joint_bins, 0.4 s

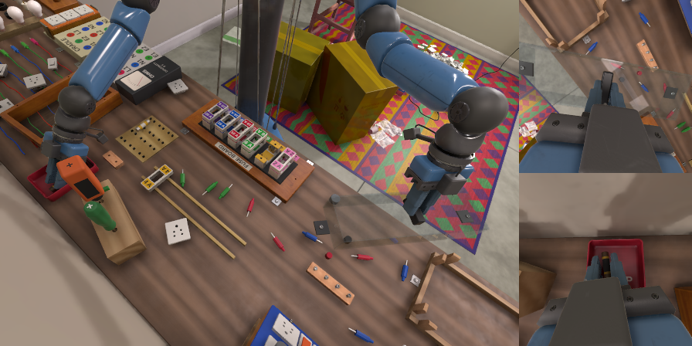R joints 16 35 36 -6 -26 8, 737 -409 874, 67 -23 -71, -33 -94 0, 21. L joints 22 45 60 2 -86 -5, 710 457 1054, 32 9 -94, 27 -96 0, 18. Torso joints 782. Base. Camera 1002 107 1529, -53 1 -85, -16 98 11

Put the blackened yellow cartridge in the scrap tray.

128 109 198 134 77 121 56 128 128 128 128 128 128 0 128 128 128 128
